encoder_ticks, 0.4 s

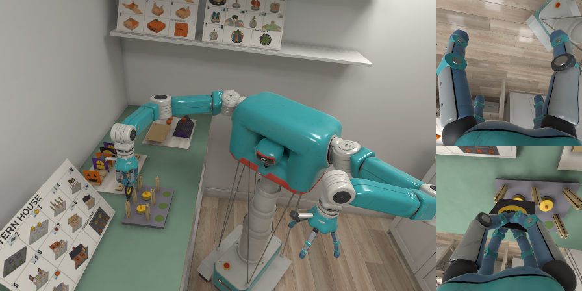R joints 72 56 -57 72 -92 87 37, 581 -331 170, 10 12 -99, -99 15 -9, 1, tips 0 -7 122, 7 0 124, 0 7 123, -7 0 123. L joints 79 83 -58 118 -74 97 -35, 385 327 265, 0 0 -100, 0 -100 0, 126, tips 0 73 123, 73 0 123, 0 -73 123, -73 0 123. Torso joints 457. Base. Camera 996 384 934, -66 -48 -58, -64 76 10
2867,2691,1398,2865,998,3043,2468,1,0,-7,122,7,0,124,0,7,123,-7,0,123,2948,2992,1388,3389,1209,3152,1647,126,0,73,123,73,0,123,0,-73,123,-73,0,123,457,0,0,2048

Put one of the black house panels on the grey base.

2833,2719,1414,2910,999,3000,2475,0,0,5,114,-14,0,110,1,-13,110,12,1,111,2948,2992,1389,3389,1209,3152,1647,126,0,73,123,73,0,123,0,-73,123,-73,0,123,457,0,0,2048
